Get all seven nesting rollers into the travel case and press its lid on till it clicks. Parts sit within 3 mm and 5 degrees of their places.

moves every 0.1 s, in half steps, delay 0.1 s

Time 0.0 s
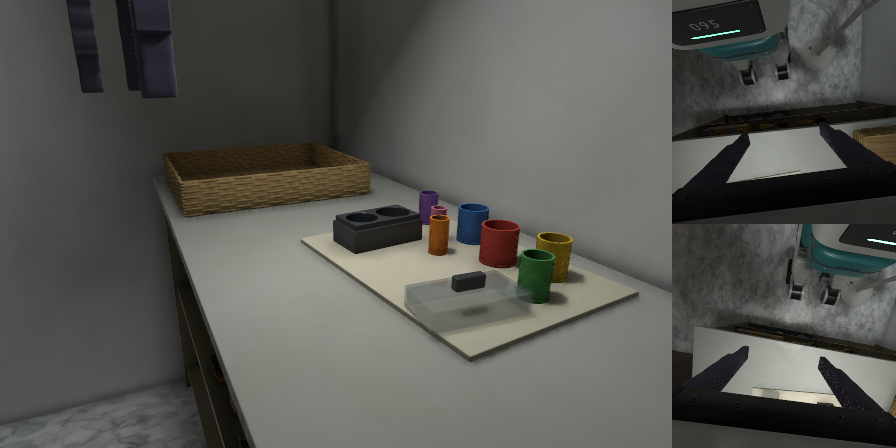C518 R460503356500600500457500590128e432454289 L418505418500600500457500590128e357455457

hold
B504500494
B515500479
B528499461
L506502500 B538498448
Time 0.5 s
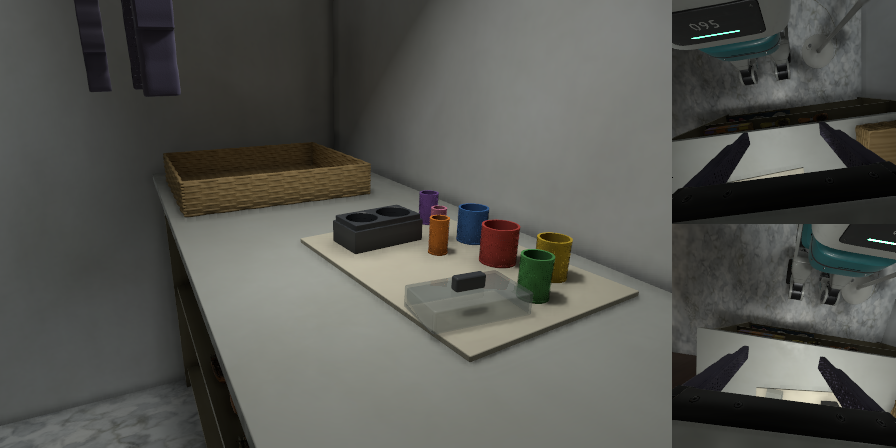C518 R465503352500600500462500593128e433454287 L427505416500600500462500593128e368455459

R504502498 B541498444
B537498449
B527499461
B514500480
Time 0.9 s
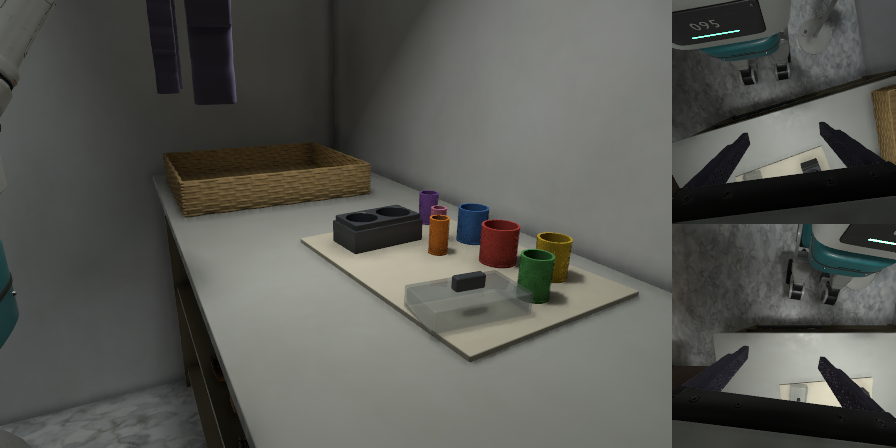C518 R479503340500600500477500597128e437454280 L451505410500600500476500597128e399455461

hold
R496498502 B499500500
B500500498
B503500496
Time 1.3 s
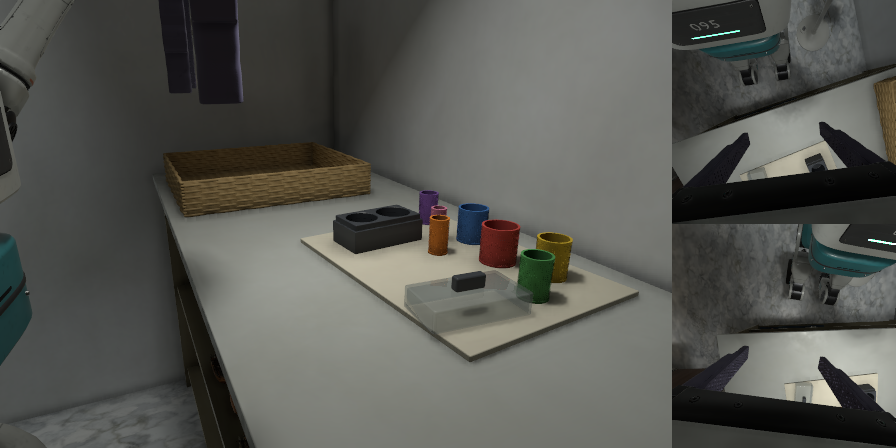C518 R479503339500600500478500597128e437454280 L452505409500600500478500597128e401455461

B504500495
B505500494
B506500492
B507500491
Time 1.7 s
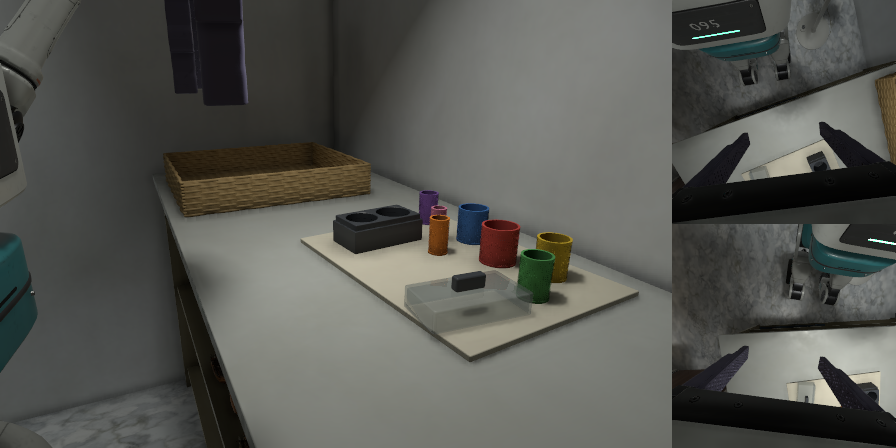C518 R480503338500600500479500598128e437454280 L454505408500600500479500598128e403455461

B507500490
B508500489
B509500488
B509499488
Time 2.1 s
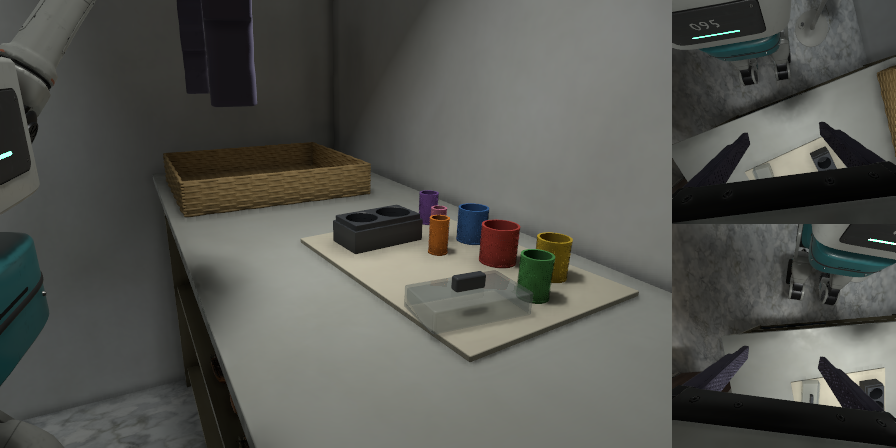C518 R483503335500600500482500598128e438454278 L459505406500600500482500598128e409455461

B509499487
L498500500 B510500486
B510500486
R500500502 B510500486
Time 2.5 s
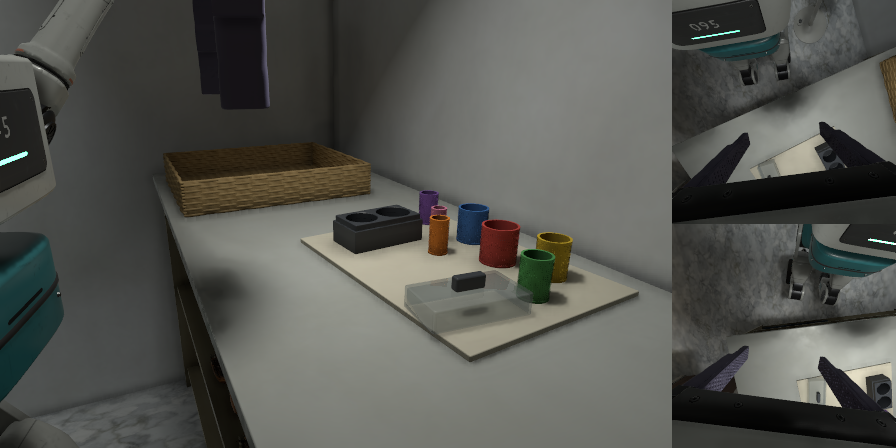C518 R486503331500600500486500599128e438454276 L465505403500600500486500599128e417455460

B511500485
B511500485
B511500485
B510500485
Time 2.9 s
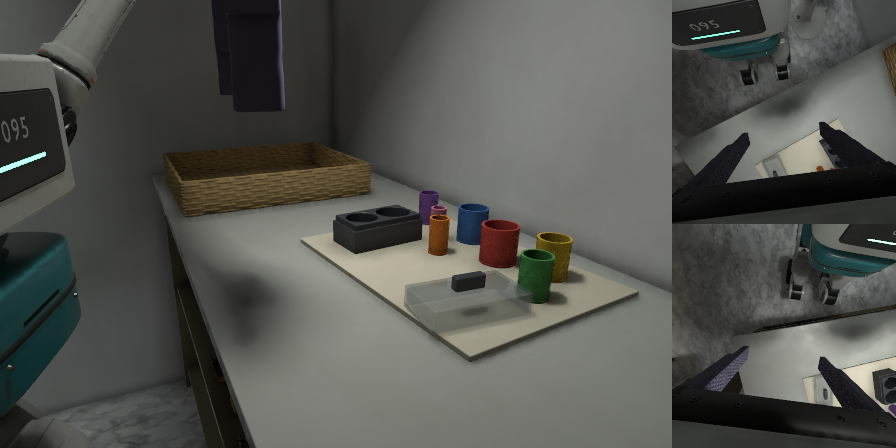C518 R489503327500600500491500600128e439454275 L471505400500600500491500600128e426455459

B510500485
B510500486
B510500486
B510500487
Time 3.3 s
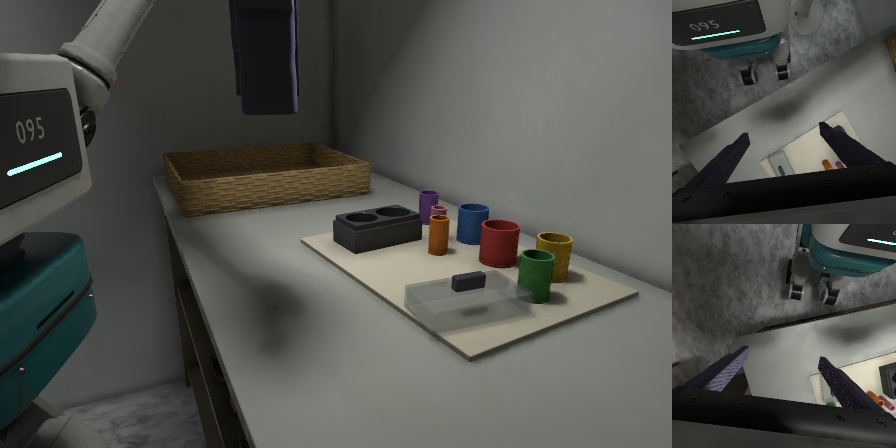C518 R492503323500600500496500600128e439454272 L478505396500600500496500600128e437455457

B509500487
B509500488
L500500500 B508500489
B507500490
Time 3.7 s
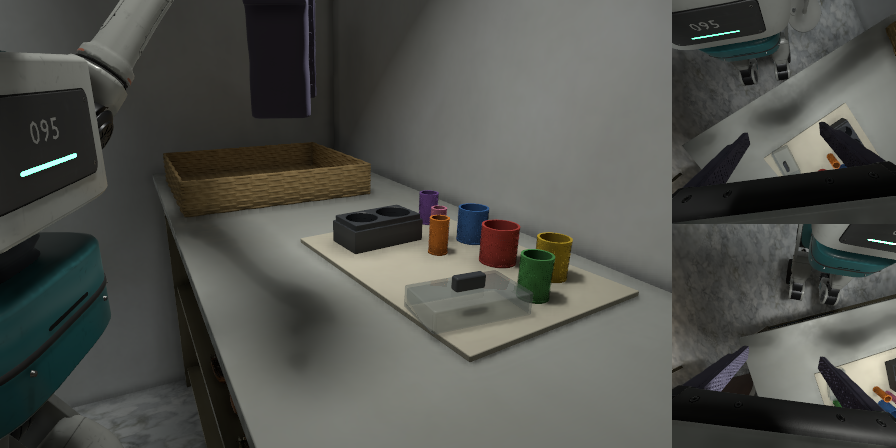C518 R494503319500600500499500600128e440454271 L482505393500600500499500600128e443455455

B506499491
B506499492
B505500493
B504501494
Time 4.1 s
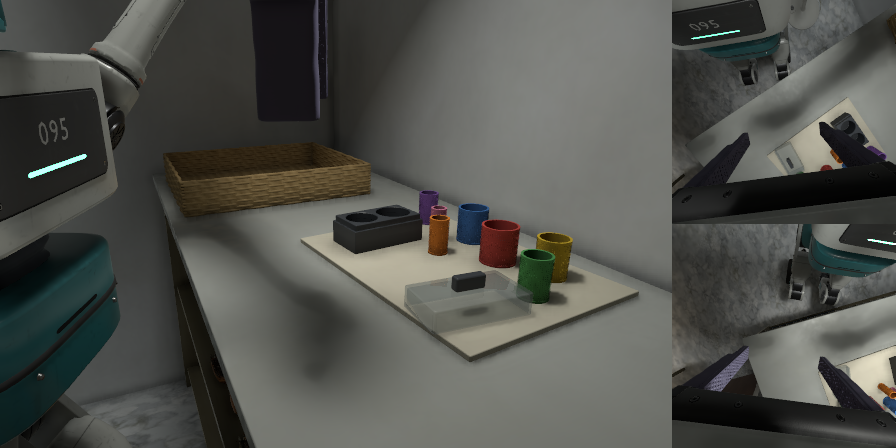C518 R495503316500600500502500600128e440454269 L486505391500600500502500600128e448455454

B503500495
B503500497
B502500498
hold
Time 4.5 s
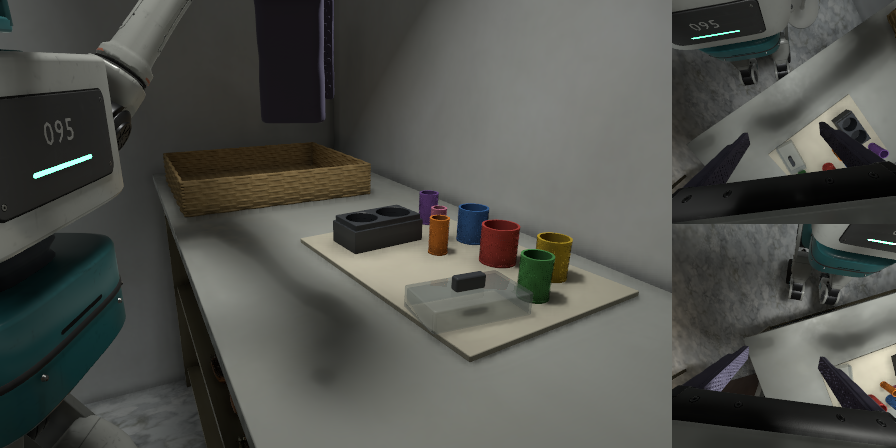C518 R496503315500600500503500600128e440454269 L488505390500600500503500600128e451455453

hold
hold
hold
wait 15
L510506512500500498460
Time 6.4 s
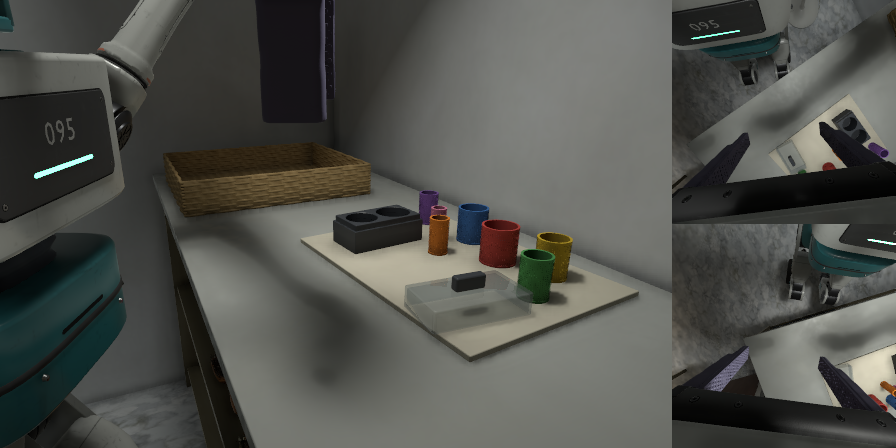C518 R496503315500600500503500600128e440454269 L488505390500600500503500600128e451455453

L524514526500500496460
L540522546500500494460
L554530560500502492500
L562536570500502490460e500528546
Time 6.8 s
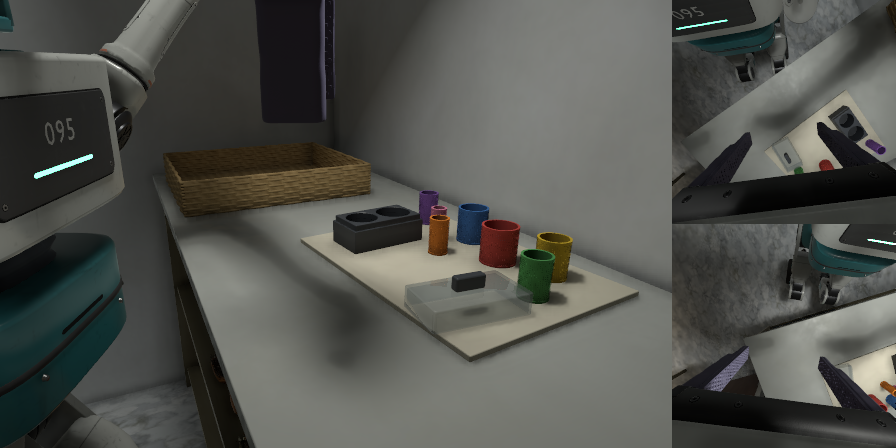C518 R496503315500600500503500600128e440454269 L494509397503600500503500600098e452459460

L564536572500502488460e496528544
L564534572500502488460e498532542
L566536574500500488471e500534540
L566536574500500488500e500534538
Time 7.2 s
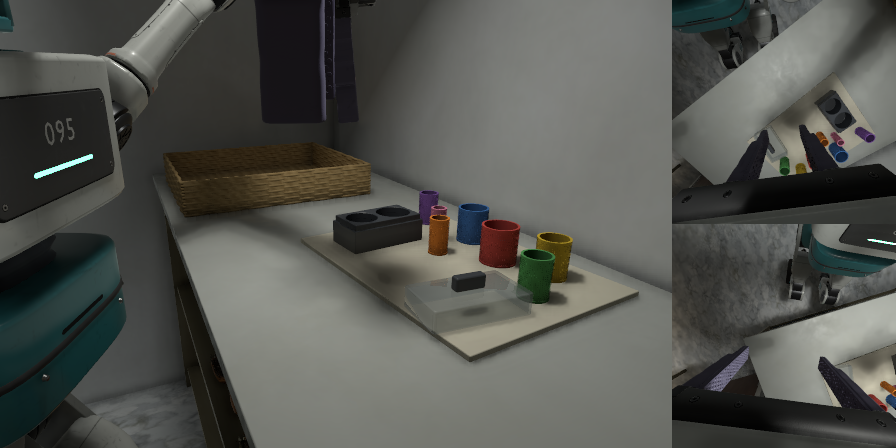C518 R496503315500600500503500600128e440454269 L507516410510599499505500600048e452464467

L564536574500502490500e500534534
L566536572500502488500e500532530
L566536572502500488500
L564536572502500488500
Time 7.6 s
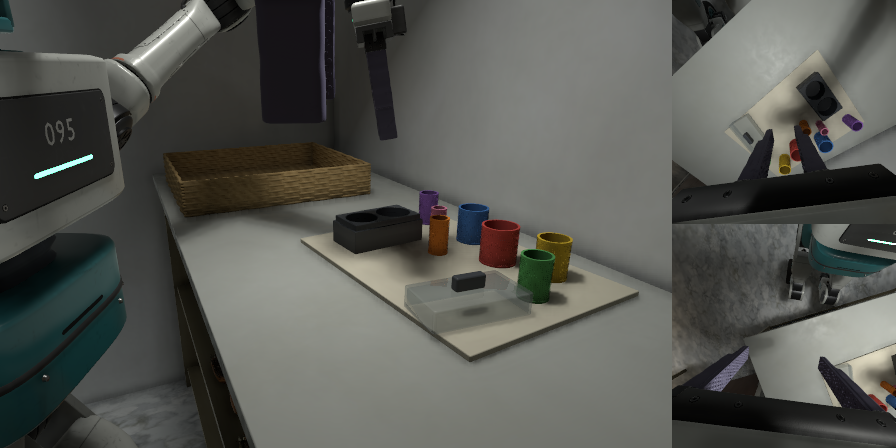C518 R496503315500600500503500600128e440454269 L521524426518598498506501600038e452472475

L564540572500502488500
L562544570500502488500
L560550566500500488500
L556560560500500488500e502532518
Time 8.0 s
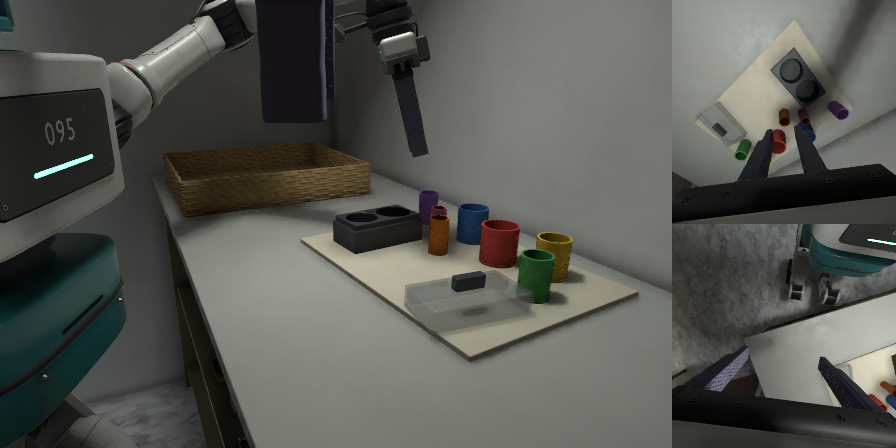C518 R496503315500600500503500600128e440454269 L535533442526597498507500600038e453480480

L548568554500500490500e500530516
L532568536500500492500e500530516
L518566520500502494500e502534516
L508550508e502534514
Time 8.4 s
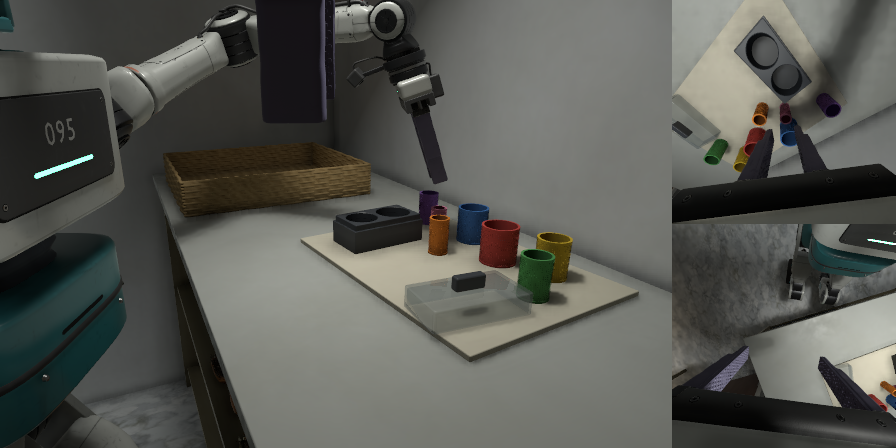C518 R496503315500600500503500600128e440454269 L546547453532595497507500600038e454487483

L504534502500500498500
L500516500
hold
L500500500
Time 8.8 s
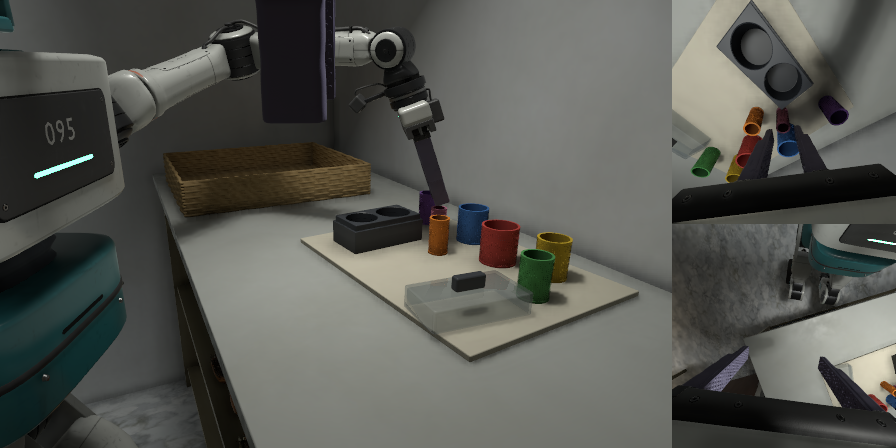C518 R496503315500600500503500600128e440454269 L547555454534594497508500600038e455492485

hold
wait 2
L504502498
L506508498
L504516498
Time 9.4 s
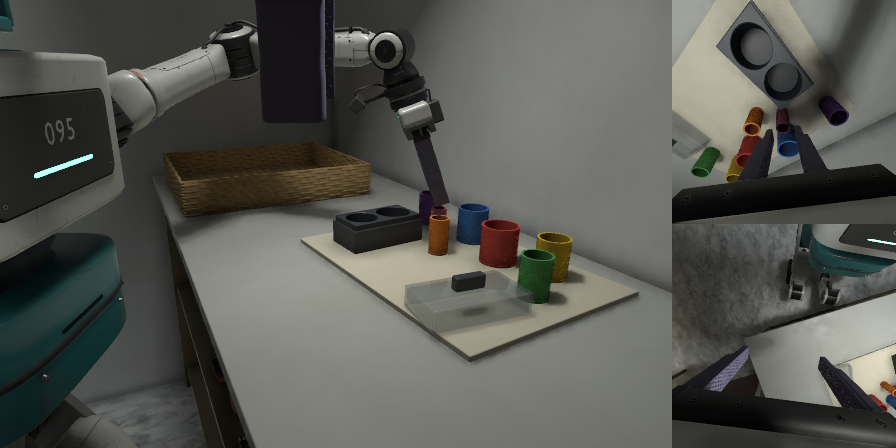C518 R496503315500600500503500600128e440454269 L547555454534594497508500600038e455492485

L500522500
L500522500
L500518500
L500510500
